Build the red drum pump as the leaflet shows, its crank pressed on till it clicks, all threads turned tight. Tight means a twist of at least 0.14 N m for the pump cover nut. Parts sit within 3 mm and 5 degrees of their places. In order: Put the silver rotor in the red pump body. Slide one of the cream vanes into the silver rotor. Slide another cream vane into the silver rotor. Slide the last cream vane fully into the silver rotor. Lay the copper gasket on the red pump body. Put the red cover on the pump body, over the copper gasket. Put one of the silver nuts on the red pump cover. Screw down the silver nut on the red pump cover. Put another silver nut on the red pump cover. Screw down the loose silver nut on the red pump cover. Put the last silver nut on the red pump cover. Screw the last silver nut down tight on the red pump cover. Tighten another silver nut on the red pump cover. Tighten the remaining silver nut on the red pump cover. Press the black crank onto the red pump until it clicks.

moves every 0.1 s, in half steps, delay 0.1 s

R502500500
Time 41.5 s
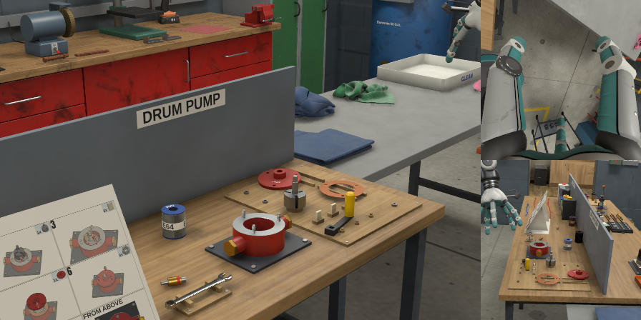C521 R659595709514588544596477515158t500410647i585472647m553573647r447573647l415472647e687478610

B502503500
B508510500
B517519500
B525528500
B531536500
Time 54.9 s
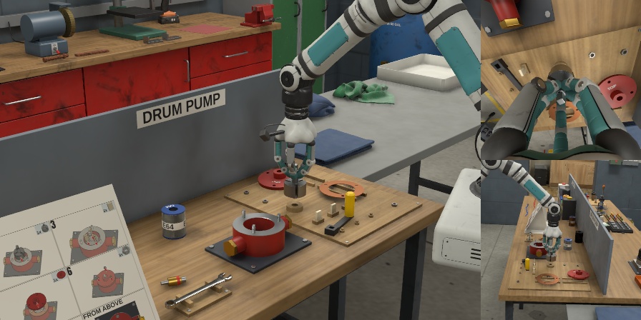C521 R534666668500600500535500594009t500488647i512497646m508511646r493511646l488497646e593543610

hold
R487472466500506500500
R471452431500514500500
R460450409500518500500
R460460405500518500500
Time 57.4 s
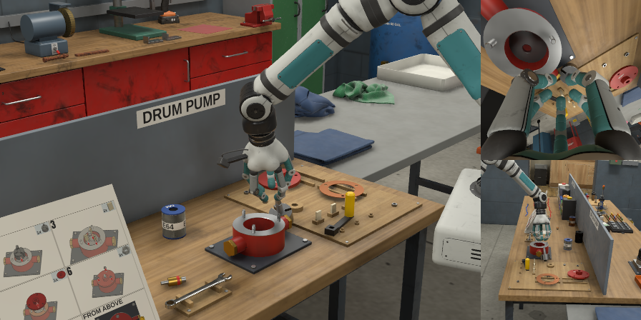C521 R518663633516594531562466571033t500475647i524493646m513520647r486520647l476493647e584540587

R514514526516500494500m501500500
R510508516510500496500
R506502508
hold
hold
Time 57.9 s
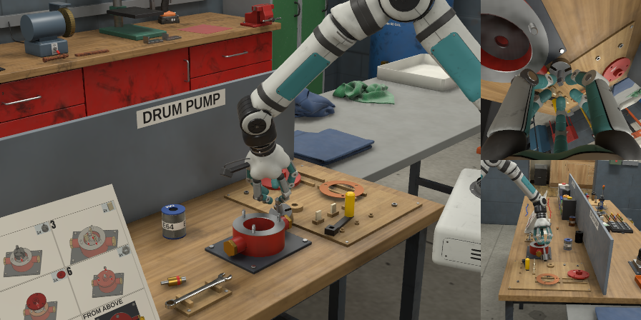C521 R520666638520589540560456567034t500475646i524492646m514520647r486520647l476493647e580543588

hold
hold
R502500502
hold
R504500502
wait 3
R504506504508532516500t500503500i497501500m498497500r502497500l503501500
R508514510513562532500t500505500i496501500m497496500r503496500l505501500
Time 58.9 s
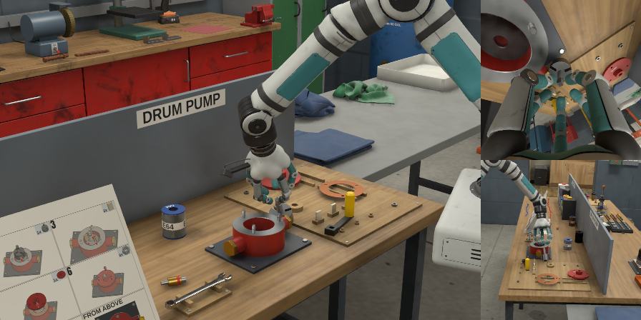C521 R520667639520589540560456567034t500475646i524492646m514520647r485520647l476493647e580543588

R510522514511556530500i496501500
R510528514506536518500t500506497i491503496m494492495r506492495l509503496
R508528512504516508500t500501500i499500500m499499500r501499500l501500500
R506524512i500500501
R508518510m502503502r498503502l498499502
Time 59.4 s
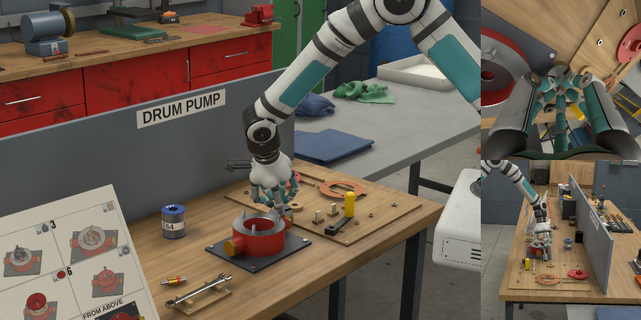C521 R522673642519590540588466534018t500481645i517495645m509513645r490513645l483495645e578545591

R506510508
R504504504
hold
R502498500
hold
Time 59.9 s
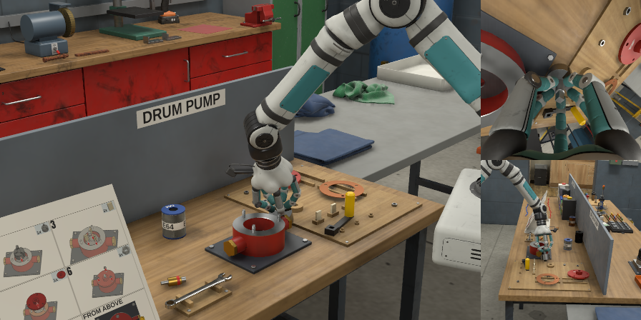C521 R523676643519590541588466534024t500480646i519494647m511516647r488516647l481494647e577546592

Rt500502500i498501500m499498500r501498500l502501500
Rt500505500i495502500m497496500r503496500l505502500
Ri494502500m497496500r503496500l505502500
Rt500505500i494502500m497496500r503496500l506502500
Rt500505500i494502499m497495500r503495500l501500499
Rt500500499i494502499m497495500r503495500l501500499
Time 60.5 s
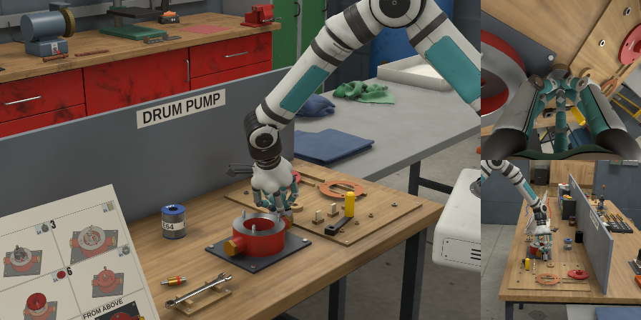C521 R523676643519590541588466534014t500485647i514496647m509512647r491512647l485495648e577546592

Rt500502499i497501499m499498499r502498499l504501498
Rt500514492i481506488m489485488r512484487l522507488
Rt500525484i468510474m481474474r520473473l535511474
Ri468510473
Rt500523484m481475475r519473474l533510474
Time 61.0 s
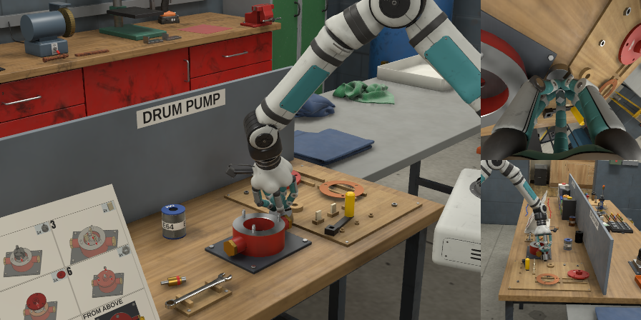C521 R523676643519590540588466534009t500487646i512496647m507509646r493510647l487496647e577546592

Rt500523484i468510473m481475475r519473473l534510473
Rt500524483i468510472m481474474r519472472l534510472
Ri467510472m480474473r520471471l535510471
Rt500525482i466510471m480473472r520471470l536510470
R502496502t500526481i466510469m479472470r521470468l537510468
R502490504i465511469
R504480504i464511468m479472469r521469467l538511467
R504470504t500528479i463511465m477470466r522468464l540511464
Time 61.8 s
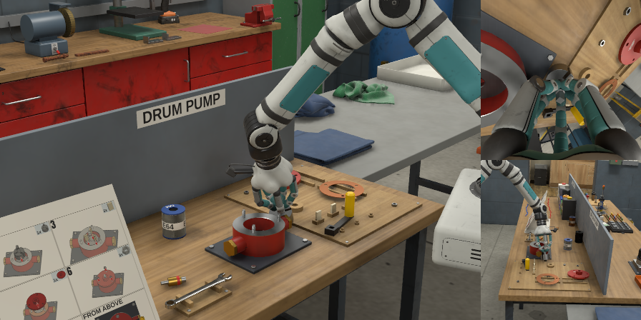C521 R523676643519590540588467534009t500487646i511497646m507509646r493510647l487496647e577546592

R504466504t500530476i461512461m476468462r523466460l542512460
R502462504
R500462504
R502470502m476469463
R502480500
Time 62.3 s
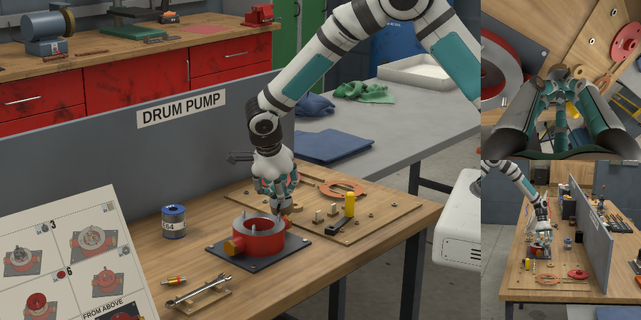C521 R523668644518590540588467534008t500487646i511497646m507509646r493510646l487496647e581543591

R502488500
hold
hold
R494456480490500504500
R483418456480498508500
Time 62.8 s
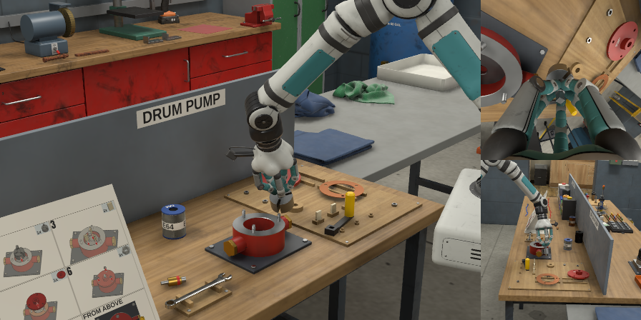C521 R523666644518590540588467534008t500487646i511497646m507509646r493510646l487496647e582542591

R473418436470494513500
R469446423462494515500
R465472423460494515500
R467490429464494515500
R477502448474496512500
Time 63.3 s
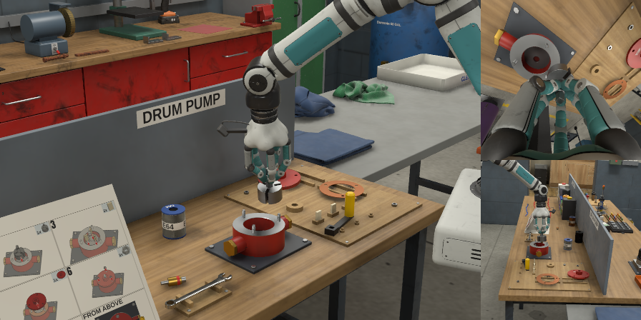C521 R516652629508598517589485543008t500487646i511497646m507509646r493510646l487496647e591535586

R487504468484496508500
R498500484492498504500
R502496496t499529477i461511462r523465460l542511460
hold
R502496502498500500500
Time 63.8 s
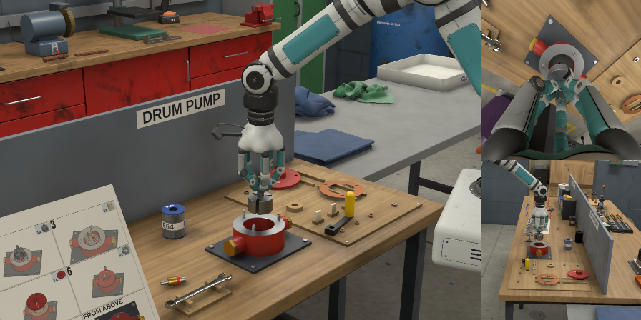C521 R511653618500600501588500548008t500487646i511497646m507509646r493510646l487496647e591535586

hold
hold
R504518500
R504540500
R502546500
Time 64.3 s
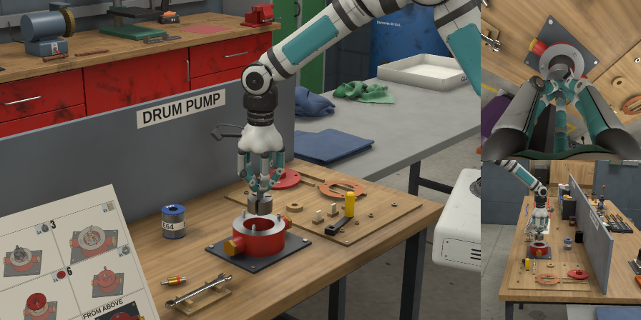C521 R511655618500600500588500548008t500487646i511497646m507509646r493510646l487496647e590536587

R502538500
R504530500
R504524502
R504520502
R502518500
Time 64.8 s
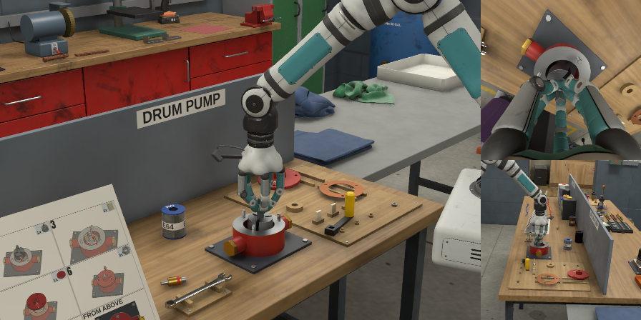C521 R511667618500600500588500548008t500487646i511497646m507509646r493510646l487496647e585540589

R502512500
R502506502
R502498502
hold
R502494500
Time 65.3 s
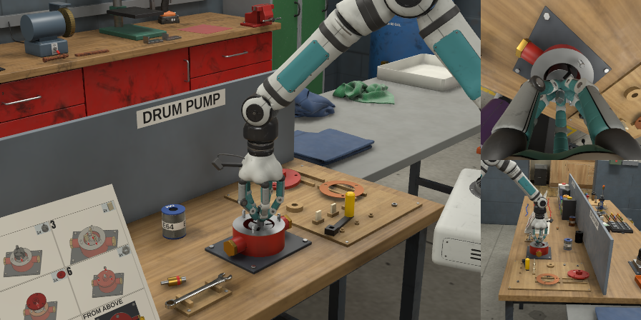C521 R511671618500600500588500548008t500487646i511497646m507509646r493510646l487496647e583541590

hold
R502498502t499523484i468508474m481475475r519471472l535508472
Rt500508495i488503493m493491493r507489492l513503492
Rt500499500i499500500m499500500r500500501l500500501
Ri501500500m500501500r500501500l499500500
R502498500t500500499r500500499
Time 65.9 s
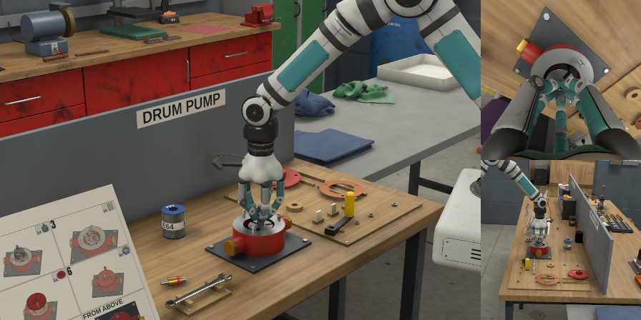C521 R511671618500600500588500548012t500485646i512496647m507510647r492511648l485496648e582541590

Rt500500499i500500499m500500499r500500499l500500499
Rt500498499i502499499m501502499r499501499l498499499
Rt500493500i508497499m505506499r496506499l494497499
Rt500491501i510496499m506509500r494508499l492497499
Rt500494501i507497500m505506501r495506500l495498500
Rt500498501r498503501
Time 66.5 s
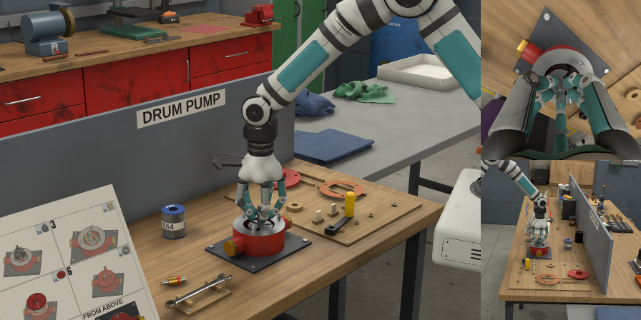C521 R511671618500600500588500548027t500477646i520493646m512517646r487518646l479493646e582541590

Ri501500501
Rt500501500
hold
Rr500499500
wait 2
R502488500
R502476500
R502466502
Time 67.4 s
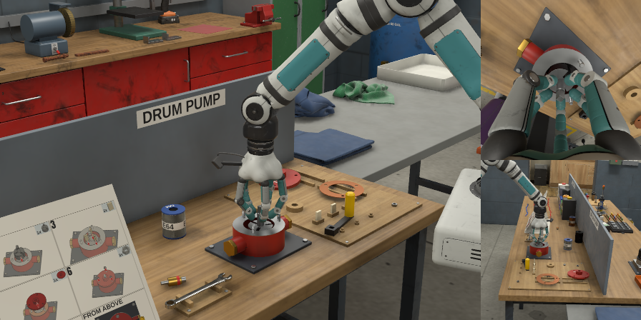C521 R511669618500600500588500548030t500477647i522493647m514519647r486518647l478493647e583541590

R504460502
R504454500
R502452500
R502464502
R502478502
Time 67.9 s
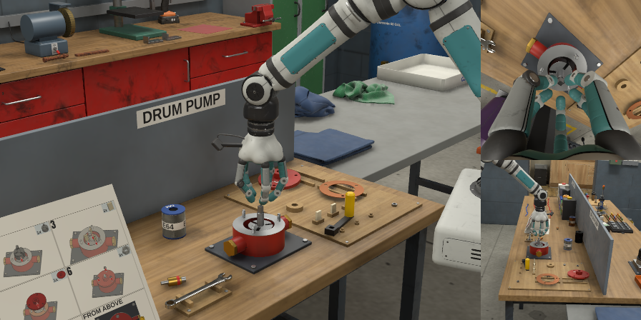C521 R511658618500600500588500548030t500477647i522493647m514519647r486518647l478493647e588537588

R502490500
hold
hold
R504498502
hold
hold
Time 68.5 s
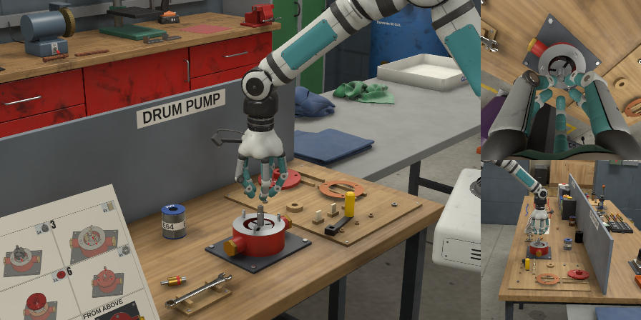C521 R511656618500600500588500548030t500477647i522493647m514519647r486518647l478493647e589536587

Rt500497501i504499502m502503501r498503501l496499502
Rt500481505i522493506m511516505r489516505l477493506
Rt500457506i557481502m525535506r475535506l443481502
Rt500443500i576475488m533546500r466547500l425475488
Rt500454496i569477477m529540495r471540495l432477477
Rt500471493r482525493l458486478
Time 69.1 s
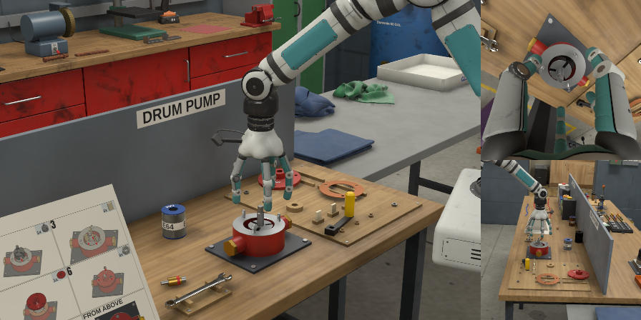C521 R511656618500600500588500548123t500429652i583473648m540555652r459556653l417473648e589536587

Rt500488496
Rl493498494
Ri503499497
hold
R514498510504482506500t500509500i501500499m498498500r502498500
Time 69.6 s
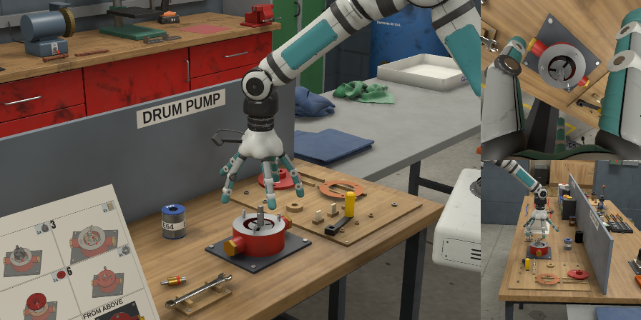C521 R511656618500600500588500548158t500410647i612463630m552572647r447573647l389464631e589536587

R534496525510448518500t500512500m496495500r504495500
R551496537516428524500t500512500m495492500r506492500
R557498543522422520500t500509500m494492500r506491500
R555504543524422514500t500506500m494492500r506491500
R553508541524422506500t500505500m494492500r506492500
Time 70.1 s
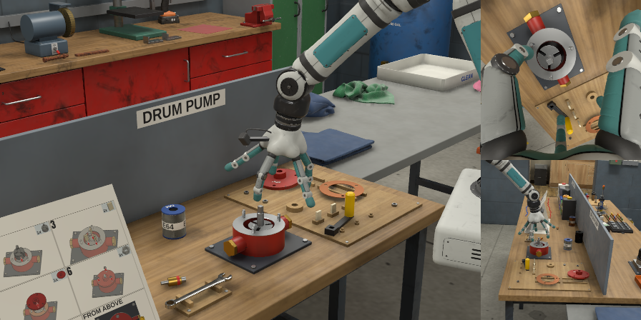C521 R521656626482598509549501587138t500425647i611464631m546563647r454563647l389464631e601530586

R553510541524420498500t500504500m494492500r506492500
R553510543522420490500t500505500m494492500r506492500
R551512543518422484500t500506500m494492500r506492500
R549518541512424480500t500507500m494491500r506491500
R547522541506426476500t500507500m494491500r506491500
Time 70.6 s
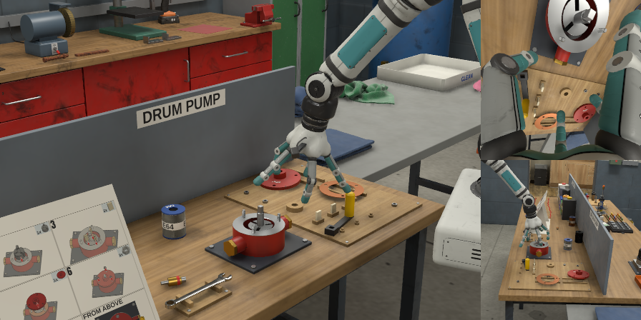C521 R535660638480597512475483595113t500433647i611464631m537551647r463551647l389464631e607528587

R545524539502428474500t500508500m494491500r506491500
R543530535496432476500t500508500m493491500r507491500
R537534531492440478500t500508500m493491500r507491500
R526528524492458484500t500508500m493490500r507490500
R516520514496476490500t500509499m493490499r507490499
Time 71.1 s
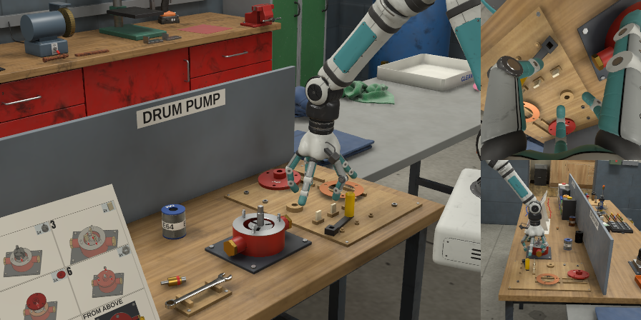C521 R546668647497600501422497562084t500445647i611464631m528538647r472538647l389464631e602533597

R508510504498490496500t500510499m493490499r507490499
Rt500511500m493490500r507490500
R502498500t500511500m493490500r507490500
Rt500511500m493490500r507490500
Rt500511500m493490499r507490499
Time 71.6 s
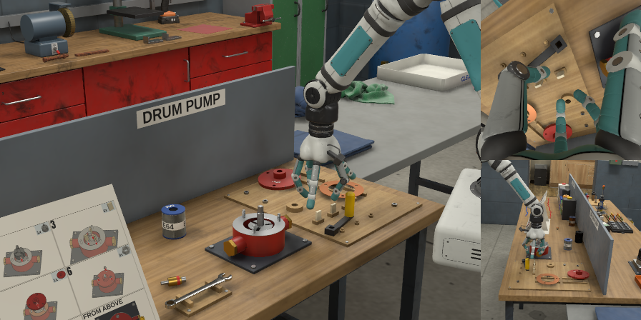C521 R548671648500600499417500556050t500460646i611464631m518524647r482524647l389464631e600535600

Rt500511501m493491500r507491500
Rt500511500m497496500r503496500
Rt500511500m497496500r503497500
Rt500509499m499499499r501499499
Rt500508496i501500499m494492496r506492496l500500499
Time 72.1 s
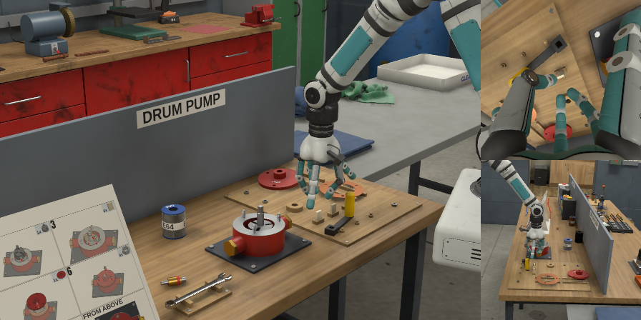C521 R548671648500600500417500557024t500477647i611464631m511515647r489515647l389464631e600535600

Rt500501500i502499498m499499500r501499500l498500498
Rt500502501
Rt500507497i501500499m497496497r503496497l498499498
Rt500519489i497501502m490487490r510486490l501500501
Rt500500501i501500499m501502501r499502501l497499497
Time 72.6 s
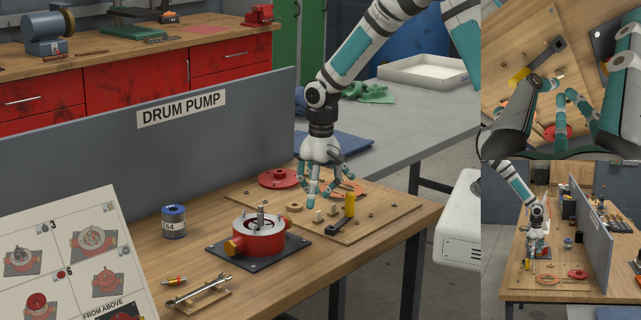C521 R548671648500600500418500557011t500486644i611464631m508510645r492511645l391465633e600535600

Ri504499496
hold
R502504500i504499496
R502524500500502500500i504499496l496499496
R502542498500504500500i502499497
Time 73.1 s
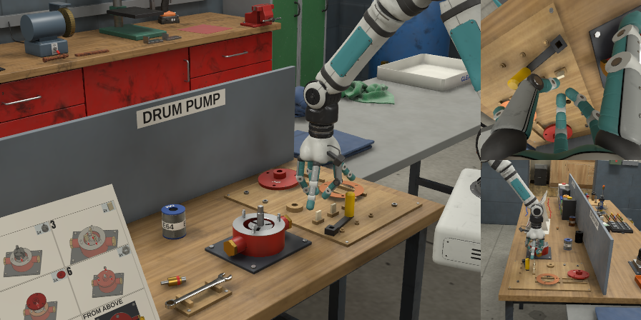C521 R548672648500600500418500557017t500483646i610464632m510513646r491514646l391465632e600535600

R502544498500504500500
R502536500
R504526500i502499498
R504518500
R502510500
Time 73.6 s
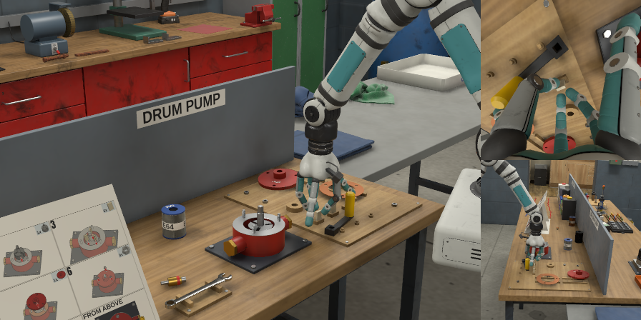C521 R548682648500600499419500558018t500483647i609465633m510514647r490514647l390465632e595539605

R500504500i504499496
hold
R502500500
Ri502499498
hold
Rt500502500i504499496m499498500r501498500l497499497
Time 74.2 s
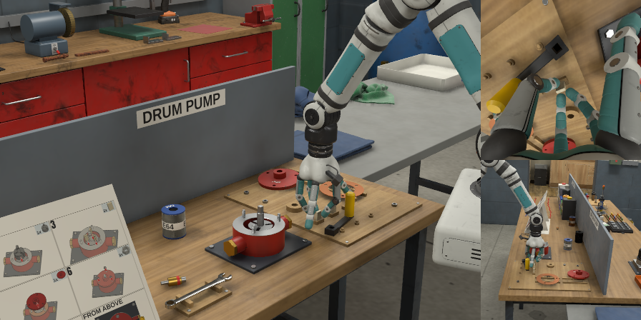C521 R548683648500600500419500558018t500483647i608465633m510514647r490514647l390465632e594540606

Rt500505500m497496500r503496500
Rt500505500
Rt500505500m497496500r503495500
Rt500505500m497495500r503495500
Rt500505500m497495500r503495500
Rt500500499m499499499r505494501
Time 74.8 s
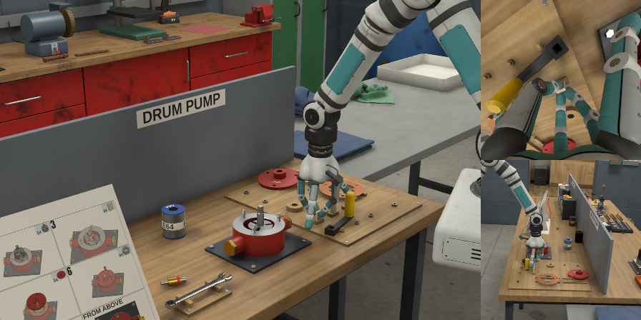C521 R548683648500600500419500558007t500489647i609465633m507510647r493509647l390465632e594540606

Rt500505497m496496497r505493499
Rt500511493i501499499m493491493r507492492l499500499
Rt500517490i498500501m490487491r509489488l503501502
Rt500518489i495501504m490486490r510488487l505501504
Ri494502504r510487489l506501504
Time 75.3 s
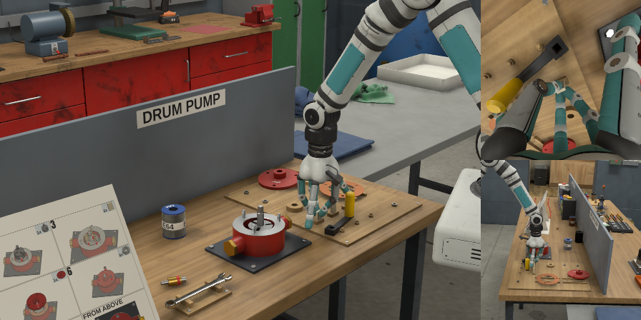C521 R548683648500600500419500558003t500490647i608465634m506508647r494507648l392465634e594540606

Ri496502503l504501503
hold
hold
R502488500i502499499l499500499
R502478500
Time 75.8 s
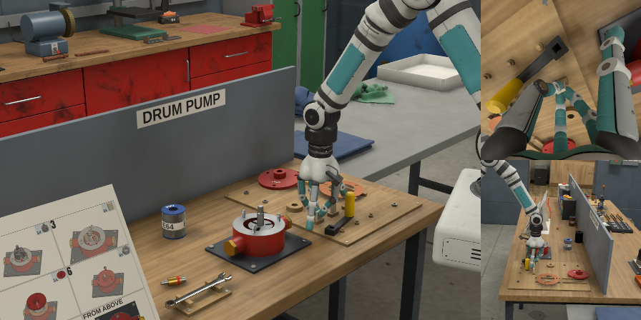C521 R548683648500600500419500559003t500491646i598468641m506508647r494507647l401468641e594540606

R502470500
R502468500
R502472498
R502478500i499500500m490486490r509488491
R502488500
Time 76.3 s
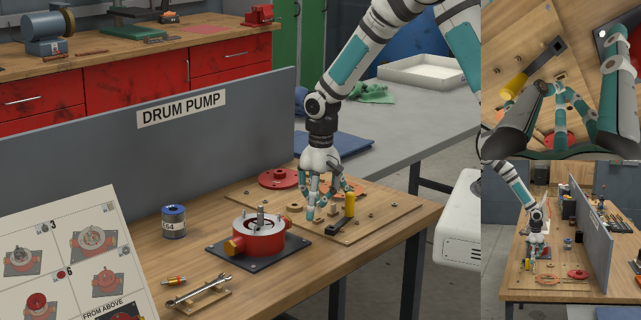C521 R548676648500600500419500559003t500491646i600467640m506508647r494507647l404469643e597537603

R502496500i498501501l496499497
Ri496502503
Ri495502503
R498492496500502500500
R482462480500512500500i499500500m490485489
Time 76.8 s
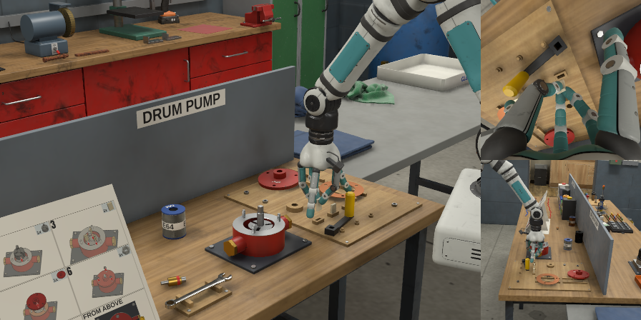C521 R548675648500600500419500559003t500491646i595469643m506508647r494507647l405469643e598537602

R461434463500522502500i499500500
R443436445500530502500i498501501
R431454433498536502500
R423476427498540502500i497501501
R423494427498540502500
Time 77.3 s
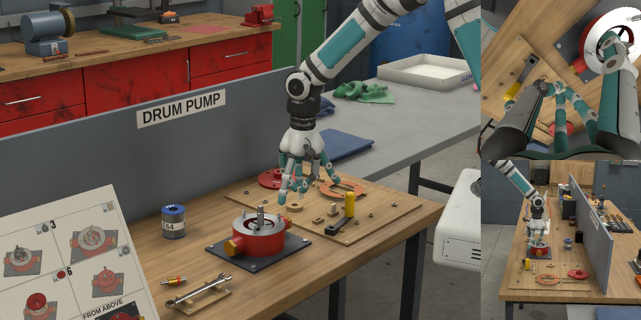C521 R533661635499600500437499578003t500491646i592470644m506508647r494507647l405469643e599533593

R431508433496536504500
R445516445496532504500i499500501
R463518463498522502500
R480514478498512502500
R492506492498506502500
